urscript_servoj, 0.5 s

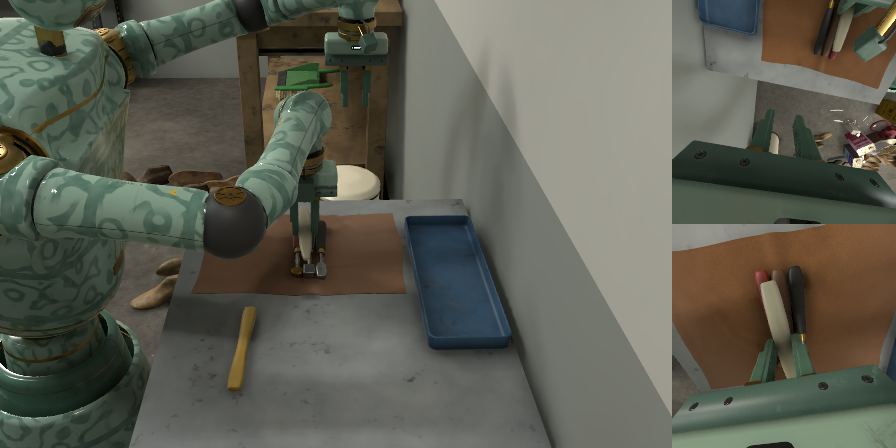R joints 98 9 -84 90 -136 117 126, 499 15 56, -1 0 -100, 100 9 -1, 22. L joints 116 34 -80 80 -135 137 87, 587 207 218, 0 -1 -100, -100 -1 0, 27. Torso joints 200. Base. Camera 568 -981 704, -1 84 -54, 100 2 0
servoj([1.7084, 0.1615, -1.4599, 1.5752, -2.3713, 2.0420, 2.2023]) # right
rq_move(205) # right
servoj([2.0251, 0.5917, -1.3895, 1.3947, -2.3547, 2.3887, 1.5163]) # left
rq_move(192) # left
set_torso([0.200])
set_base([0.000, 0.000, 0.0000])

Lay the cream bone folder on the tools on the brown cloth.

servoj([1.6525, 0.1401, -1.4725, 1.5581, -2.4120, 2.0097, 2.2814]) # right
rq_move(255) # right
